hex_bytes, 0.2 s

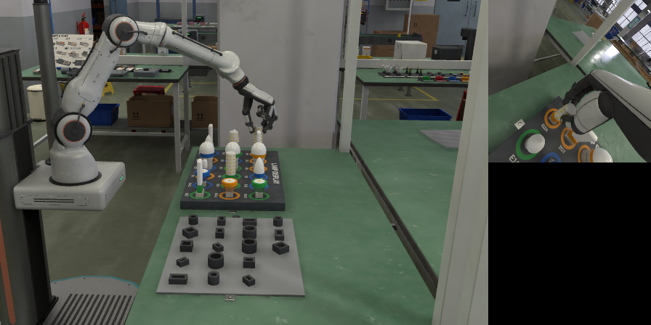R 62 530 1986, 0 100 -1, 95 0 33, 25, tips 20 42 176, 35 87 178, 9 91 178, -14 61 79, -31 59 72. Base. Camera 662, 0 32 95, 100 -1 0

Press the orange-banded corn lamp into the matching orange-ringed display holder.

7FD7FE7CE800800800CB77FC7DA80580280D8027FB819804800800800800800800800800800
